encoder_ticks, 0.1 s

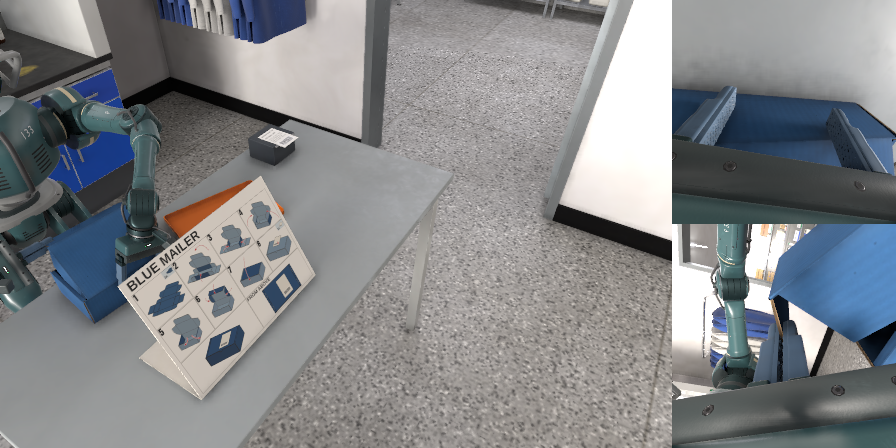R joints 79 65 -90 111 1 43 -39, 417 -92 154, 2 100 0, 45 0 -89, 2. L joints 103 9 -113 54 -52 71 36, 589 14 56, -1 -30 -95, -3 -95 30, 89. Torso joints 253. Base. Camera 1485 -365 964, -46 60 -66, 79 61 0
2941,2788,1022,3312,2055,2539,1609,2,3221,2145,764,2658,1451,2855,2452,89,253,0,0,2048

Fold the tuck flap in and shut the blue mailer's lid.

2900,2784,1052,3303,2044,2540,1496,0,3221,2145,763,2658,1451,2855,2454,89,253,0,0,2048
